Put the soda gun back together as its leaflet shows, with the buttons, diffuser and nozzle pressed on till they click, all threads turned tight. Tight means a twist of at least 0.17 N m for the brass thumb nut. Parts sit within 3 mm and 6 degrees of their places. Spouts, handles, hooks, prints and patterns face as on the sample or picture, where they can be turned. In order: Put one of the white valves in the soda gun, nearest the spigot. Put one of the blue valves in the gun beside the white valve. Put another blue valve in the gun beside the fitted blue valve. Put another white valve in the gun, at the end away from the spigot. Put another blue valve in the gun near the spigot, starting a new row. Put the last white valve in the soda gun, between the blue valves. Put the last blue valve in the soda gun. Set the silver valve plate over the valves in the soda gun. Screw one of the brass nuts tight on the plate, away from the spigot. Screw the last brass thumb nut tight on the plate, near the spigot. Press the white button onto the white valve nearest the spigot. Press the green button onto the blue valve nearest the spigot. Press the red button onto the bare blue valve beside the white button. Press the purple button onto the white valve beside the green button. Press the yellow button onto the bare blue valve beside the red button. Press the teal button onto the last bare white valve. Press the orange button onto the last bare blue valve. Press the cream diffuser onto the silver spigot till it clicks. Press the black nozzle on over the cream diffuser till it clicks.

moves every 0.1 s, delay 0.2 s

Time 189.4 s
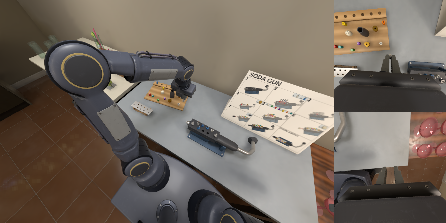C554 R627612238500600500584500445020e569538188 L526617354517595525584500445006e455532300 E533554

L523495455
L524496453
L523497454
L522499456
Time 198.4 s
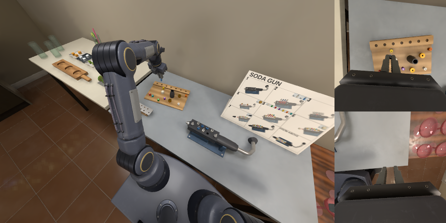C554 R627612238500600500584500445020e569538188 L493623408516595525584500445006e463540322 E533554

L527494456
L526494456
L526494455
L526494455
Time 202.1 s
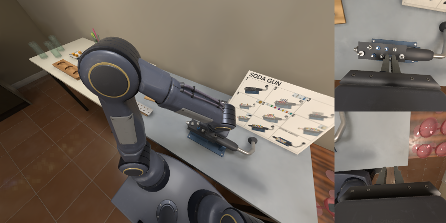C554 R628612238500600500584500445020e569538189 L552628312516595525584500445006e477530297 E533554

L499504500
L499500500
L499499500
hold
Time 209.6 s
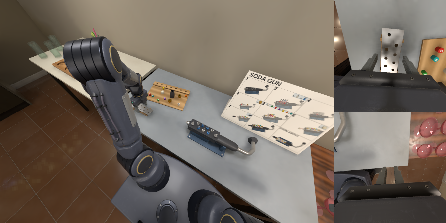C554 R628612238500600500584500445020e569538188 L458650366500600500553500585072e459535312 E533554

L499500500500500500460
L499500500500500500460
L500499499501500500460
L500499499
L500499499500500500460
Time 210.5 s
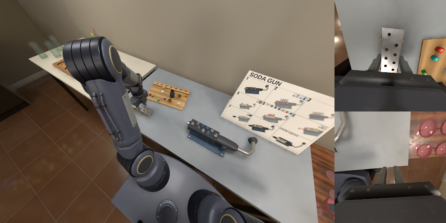C554 R628612238500600500584500445020e569538188 L458650366500600500553500585050e459535312 E533554

L500488499
L502476499
L506464497
L510455495
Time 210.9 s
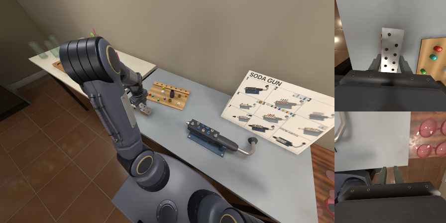C554 R628612238500600500584500445020e569538188 L458647366500600500553500585050e457534307 E533554

L515452493
L523457490
L532466486499501500500
L541478483
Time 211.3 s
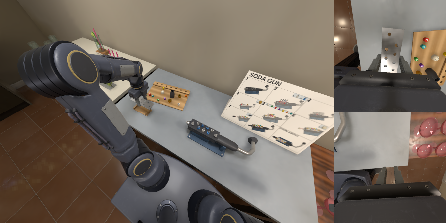C554 R628612238500600500584500445020e569538188 L464627364500600501553499585050e446533295 E533554

L547489481
L548496480500500500500
L547499480
L548500480
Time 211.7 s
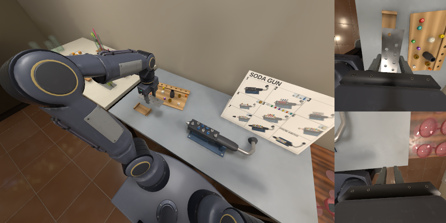C554 R628612238500600500584500445020e569538188 L482619356499600500554500584050e444533294 E533554

L548500480
L548500480
L547500480
L547500480
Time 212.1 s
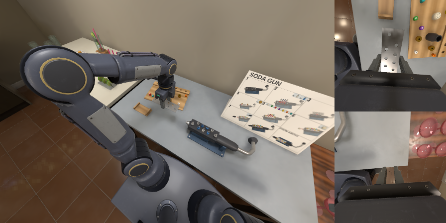C554 R628612238500600500584500445020e569538188 L503620348499600500554500584050e452532298 E533554

L547500480500501499500
L548500480
L547500480
L546500481
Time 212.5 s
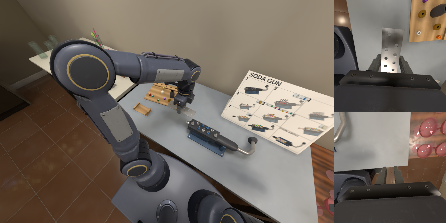C554 R627612238500600500584500445020e569538188 L525620339500600500554500584050e465531301 E533554

L544501481
L539504484e534503497
L531508487
L522509490
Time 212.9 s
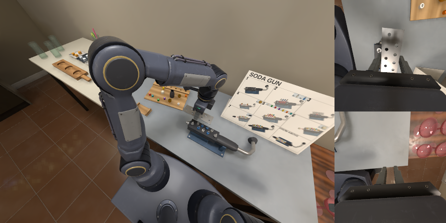C554 R627612238500600500584500445020e569538188 L545621330500600500554500584050e480532301 E533554

L513507494
L506504497
L502501498
hold
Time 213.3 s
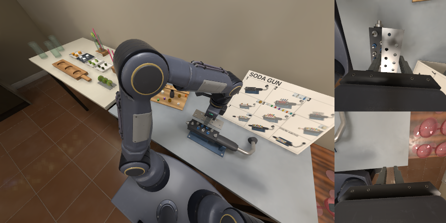C554 R627612238500600500584500445020e568538188 L554624327500600500554500584050e487533301 E533554

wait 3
L498499500
L497499501
hold
hold
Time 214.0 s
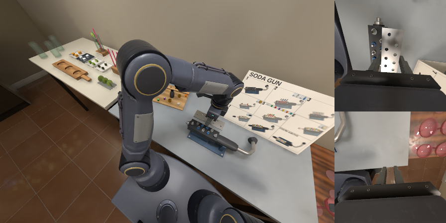C554 R627612238500600500584500445020e569538188 L554624326500600500554500584050e487533301 E533554

hold
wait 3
L495500494
L491500487
L488500483
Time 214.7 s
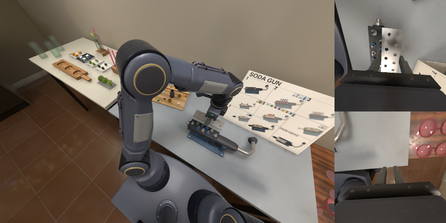C554 R627612238500600500584500445020e568538188 L554624326500600500554500584050e487533300 E533554

L488501482
L490503485
L493504489
L495505495
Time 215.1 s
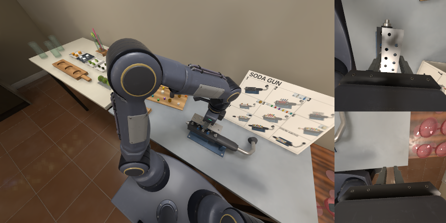C554 R627612238500600500584500445020e569538188 L549625320500600500554500584050e482531298 E533554

L498506498
L499507500
L499508500
L499508500
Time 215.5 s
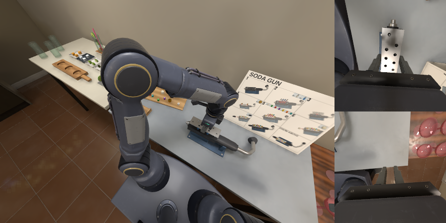C554 R627612238500600500584500445020e569538188 L548628318500600500554500584050e483531298 E533554

L499507499
L498504499
hold
L499500500
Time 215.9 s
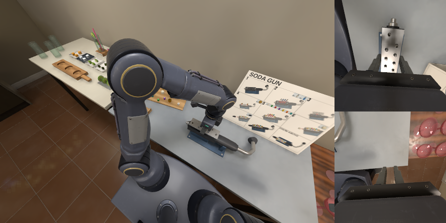C554 R627612238500600500584500445020e569538188 L548631317500600500554500584050e484532298 E533554

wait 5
L499500500500500500510
hold
hold
hold
hold
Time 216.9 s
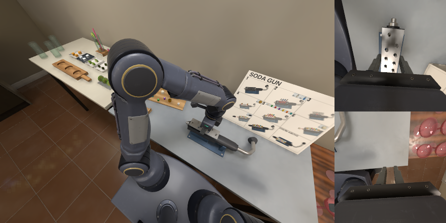C554 R627612238500600500584500445020e569538188 L548631318500600500554500584057e484532298 E533554

hold
L499497500
L499492500
L498486500
L498483499
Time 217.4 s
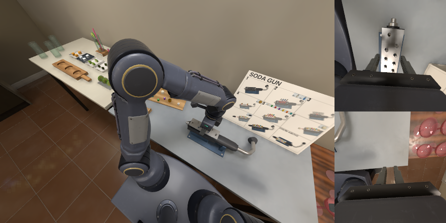C554 R627612238500600500584500445020e569538188 L548630318500600500554500584060e483532298 E533554

L499484499
L499488500
L499493500
L499497500
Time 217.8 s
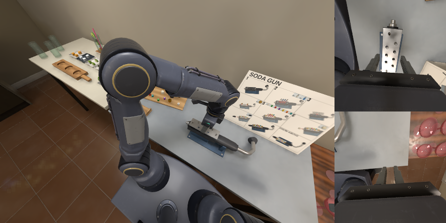C554 R627612238500600500584500445020e569538188 L548624318500600500554500584060e480531297 E533554

hold
hold
L496495503500501500475
L492491509500502500500
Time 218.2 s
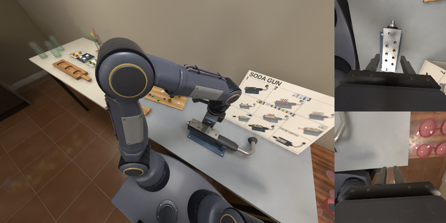C554 R627612238500600500584500445020e569538188 L548623318500600500554500584060e480531297 E533554

L485493521500504500500
L477498532500506500500
L472501539500508500500
L471502541500508500500
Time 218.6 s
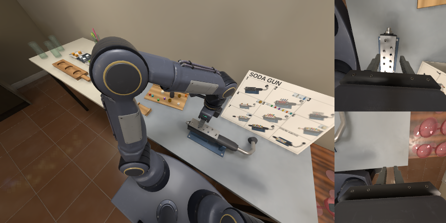C554 R627612238500600500584500445020e569538188 L542621326500600500559500581041e476531300 E533554

L472505540500509500500
L472508540500509500500
L471510541500509500500
L471512541501510500500
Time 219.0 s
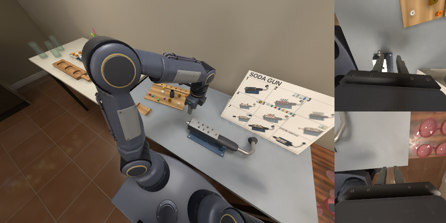C554 R627612238500600500584500445020e569538188 L530623344500600500569500572035e472532304 E533554

L472513540501510500500
L472514539500510500500
L473514539500510500500
L473514538501510500500
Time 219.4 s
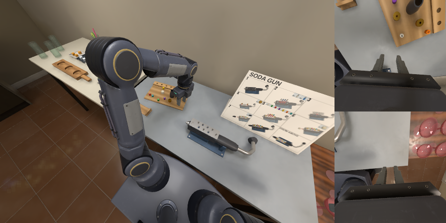C554 R627612238500600500584500445020e569538188 L518629363500600500580500561035e472534311 E533554

L475516535501509500500
L478520531500507500500
L485522521500505500500
L490522513501503500500
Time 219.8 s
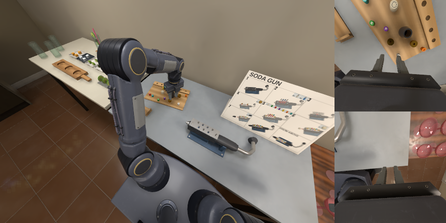C554 R627612238500600500584500445020e569538188 L508637378500600499587500550035e474539320 E533554

L494518507
L497512503
hold
L499501499
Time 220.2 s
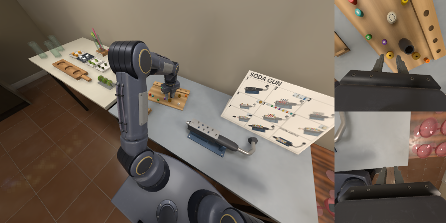C554 R627612238500600500584500445020e569538188 L505645383500600500588500547035e475542325 E533554

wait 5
L500499499
hold
hold
hold
hold
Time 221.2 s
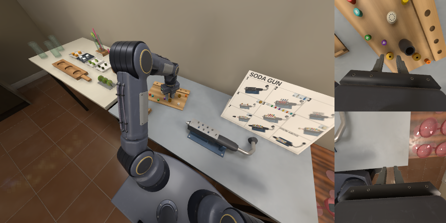C554 R627612238500600500584500445020e569538188 L505645382500600500588500547035e476542325 E533554

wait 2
L499505499
L499509499
L500509499
L500507499
hold
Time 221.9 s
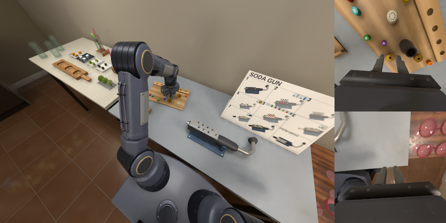C554 R627612238500600500584500445020e569538188 L505648382500600500588500547035e476543326 E533554

hold
hold
L499499499500501500465
hold
hold
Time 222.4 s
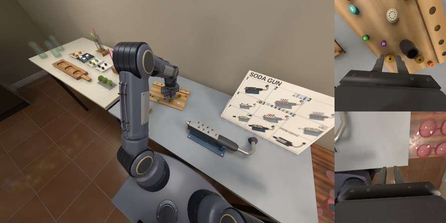C554 R627612238500600500584500445020e569538188 L505649382500600500588500547035e477543326 E533554

hold
hold
hold
L500496499
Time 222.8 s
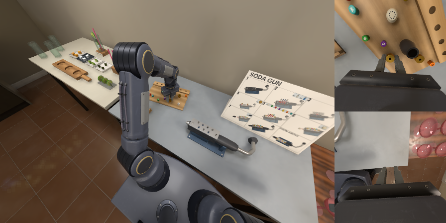C554 R627612238500600500584500445020e569538188 L505649382500600500589500547024e477543326 E533554

L500488499
L501476498500496500500
L503463495500490500500
L508457488500485500500
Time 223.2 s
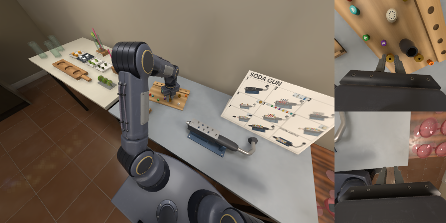C554 R627612238500600500584500445020e569538188 L505646382500600500588500547024e475541324 E533554

L514461479500482500500
L521469470500480500500
L526479463500480500500
L529486459500480500500
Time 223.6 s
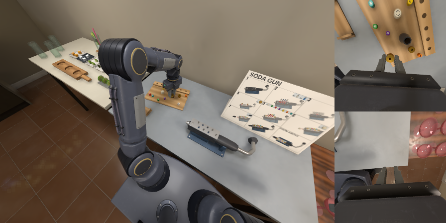C554 R627612238500600500584500445020e569538188 L510629375500600500575500567024e473536314 E533554

L530489458500481500500
L529490459500481500500
L530491459499481499500
L530491458499481499500
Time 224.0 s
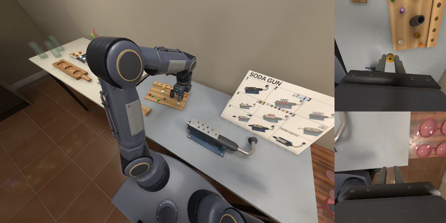C554 R627612238500600500584500445020e569538188 L523623358499600501552500585024e473533306 E533554

L530490458500481500500
L529491459500481500500
L529492459500481500500
L529493459500481500500
